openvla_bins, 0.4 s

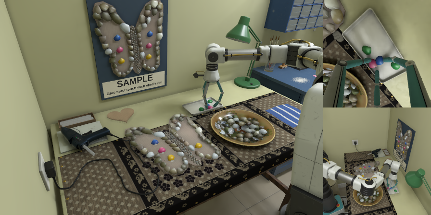R 265 -15 1235, 4 89 45, 61 -37 69, 42, tips 0 -28 199, 24 14 199, -24 13 199. Base. Camera 645, 0 -85 -52

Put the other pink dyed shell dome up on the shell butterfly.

130 129 123 106 126 115 61 128 128 128 128 128 128 128 128 128 128 128 128
